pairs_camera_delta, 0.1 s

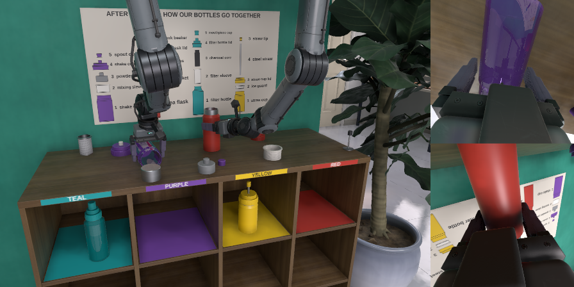R -15 -79 1322, -67 -10 74, -74 22 -64, 70. L -245 42 1174, -10 84 53, 91 -13 39, 94. Base. Camera 1354, 0 -95 -32

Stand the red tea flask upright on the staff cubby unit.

R: position x=+0 y=+0 z=+0 rotation rx=+0.1 ry=+0.0 rz=+0.1 grip=+24 | L: position x=+0 y=+2 z=+0 grip=-40 | base forward=+0 left=+0 turn_left=+0.0
